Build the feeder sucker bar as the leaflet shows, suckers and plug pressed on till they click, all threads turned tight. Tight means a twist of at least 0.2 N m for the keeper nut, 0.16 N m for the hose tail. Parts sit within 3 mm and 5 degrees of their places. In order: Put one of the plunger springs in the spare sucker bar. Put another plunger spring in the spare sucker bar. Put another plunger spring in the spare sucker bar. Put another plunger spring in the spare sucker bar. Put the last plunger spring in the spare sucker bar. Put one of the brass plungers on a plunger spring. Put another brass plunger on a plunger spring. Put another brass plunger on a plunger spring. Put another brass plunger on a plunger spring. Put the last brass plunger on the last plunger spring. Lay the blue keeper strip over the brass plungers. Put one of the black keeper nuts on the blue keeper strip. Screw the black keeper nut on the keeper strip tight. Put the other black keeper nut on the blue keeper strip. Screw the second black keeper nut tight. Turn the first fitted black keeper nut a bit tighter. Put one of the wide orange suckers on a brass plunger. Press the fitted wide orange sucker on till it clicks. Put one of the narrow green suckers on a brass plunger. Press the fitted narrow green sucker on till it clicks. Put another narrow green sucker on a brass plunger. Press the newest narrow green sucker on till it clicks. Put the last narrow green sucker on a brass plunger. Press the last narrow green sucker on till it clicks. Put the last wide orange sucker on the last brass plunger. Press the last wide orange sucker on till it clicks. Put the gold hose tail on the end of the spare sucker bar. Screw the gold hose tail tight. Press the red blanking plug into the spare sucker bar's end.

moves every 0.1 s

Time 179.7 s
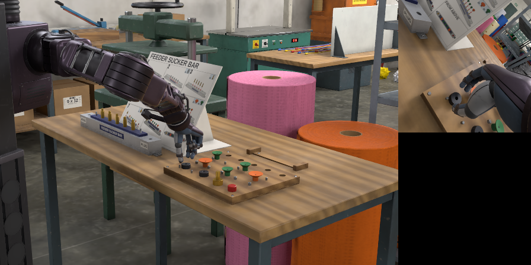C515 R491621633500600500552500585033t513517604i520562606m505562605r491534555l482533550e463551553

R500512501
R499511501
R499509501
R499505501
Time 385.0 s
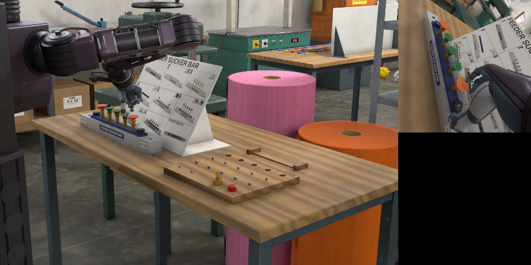C515 R444604694509600498519500598048t513499601i514582603m505537574r492534556l482533550e489537635

Rt502491502i505504502m500549532
Rt499495500i504503500m501541515
Ri502502500m501523502
Rm501509499
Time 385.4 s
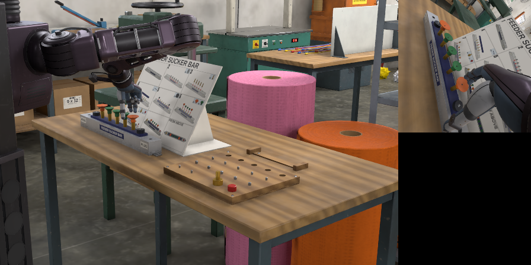C515 R444605694509600498519500598081t513490603i520589604m505586606r492534556l482533550e489537635

hold
hold
R507491501t500516501i500488501m500488500
R517484500500501500500
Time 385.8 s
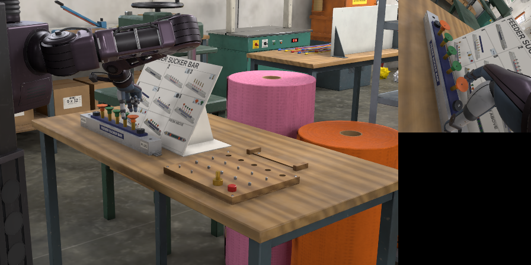C515 R445604694509600498519500598081t513493604i520586605m505587605r492534556l482533550e489536634

R534486497500503501500t500514501i500488500m500489500e506492463
R547494491500504501500t500511500i500489500m500488500e507502451
R551499479501504501500t500512500i500488500m500488500e506516437
R547501467501505501500t500506500i500488500m500488500e502523430
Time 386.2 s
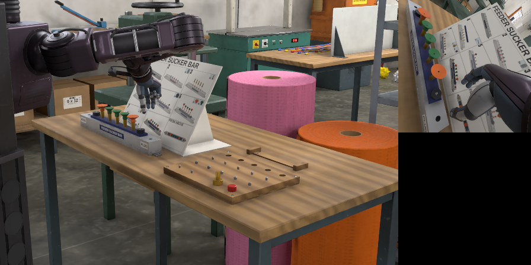C515 R459600692508600498523500597051t513509605i520572605m505573606r492534556l482533550e491537615

R542503458501505501500t500504500i500495500m500495500e495527425
R538503454500506501500t500499500m500498500e488527427
R535502452500506501500t500504499i500498499m500498499r500500499l501500499
R534502451500506501500t500502500i500498500m500497500r499500500l501500500
